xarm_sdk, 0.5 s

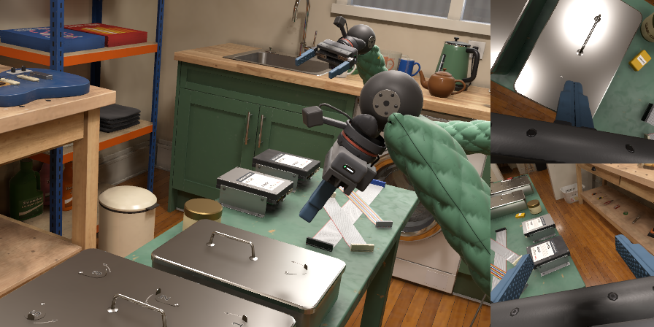R 738 26 261, 32 88 -36, 95 -30 10, 110. L 458 808 173, 42 13 -90, 28 -96 -1, 0. Camera 209 1636 533, 38 -87 -32, -89 -43 11
right.set_servo_cartesian([737.7, 26.2, 260.9, 165.2, -68.2, 86.1])
right.set_gripper_position(850)
left.set_servo_cartesian([458.0, 808.1, 173.1, -179.6, -25.8, 15.8])
left.set_gripper_position(0)

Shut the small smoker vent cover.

right.set_servo_cartesian([737.7, 26.1, 261.0, 165.1, -68.2, 86.3])
left.set_servo_cartesian([451.8, 819.4, 193.7, -179.6, -26.5, 25.6])
left.set_gripper_position(776)
